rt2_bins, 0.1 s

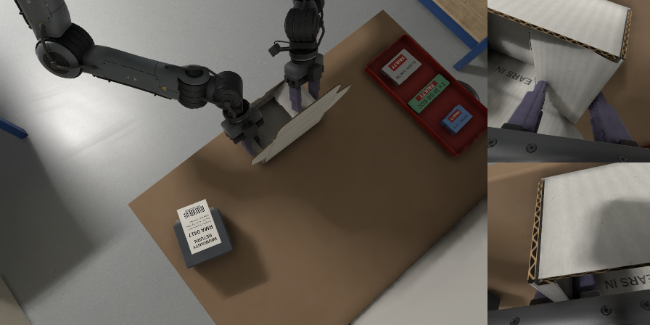R 541 -105 22, 50 -1 -86, 1 100 -1, 14. L 539 77 69, 52 -23 -82, 2 97 -26, 56. Base. Camera 730 -296 939, -18 15 -97, 63 78 0

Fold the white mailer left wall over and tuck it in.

0 128 128 128 128 128 128 224 129 127 122 140 128 128 103 128 128 128
